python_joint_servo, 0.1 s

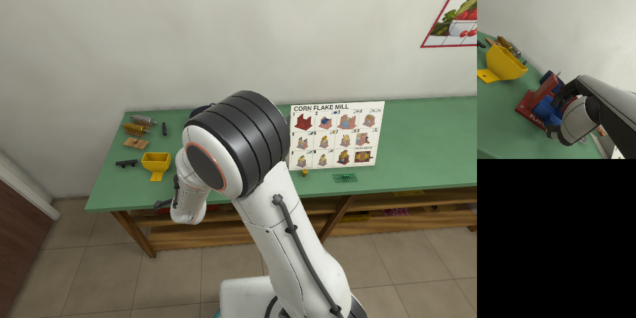R joints -42 28 131 -138 64 135, 590 245 58, 50 -15 -86, 87 0 50, 45, tips 21 33 176, 34 99 178, 9 100 178, -14 57 94, -30 56 84. Torso joints 502. Base. Head -5 48. Camera 20 151 766, 67 -6 -74, -9 -100 0
arm.servo_j([-0.740, 0.488, 2.280, -2.413, 1.125, 2.354])
arm.gripper.move(0.045)
arm.move_thumb(0.021, 0.033, 0.176)
arm.move_index(0.034, 0.099, 0.178)
arm.move_middle(0.009, 0.100, 0.178)
arm.move_ring(-0.014, 0.057, 0.094)
arm.move_little(-0.030, 0.056, 0.084)
torso.move(0.502)
base.move(0.000, 0.000, 0.000)
head.move(-0.087, 0.838)

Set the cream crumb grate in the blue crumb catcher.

arm.servo_j([-0.763, 0.430, 2.317, -2.374, 1.121, 2.327])
arm.move_middle(0.009, 0.099, 0.178)
